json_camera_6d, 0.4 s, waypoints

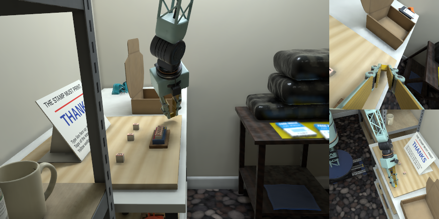R 28 7 1169, 5 59 80, 91 -36 21, 21. Base. Camera 400, -5 -96 -28
{"arm": {"position": [0.028, 0.007, 1.169], "rotation": [-0.412, -0.719, 0.560, 0.910, -0.359, 0.208], "gripper": 0.021}, "base": [0.000, 0.000, 0.000]}

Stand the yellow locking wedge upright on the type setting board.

{"arm": {"position": [0.026, 0.007, 1.164], "rotation": [-0.666, -0.551, 0.503, 0.739, -0.578, 0.346], "gripper": 0.000}, "base": [0.000, 0.000, 0.000]}
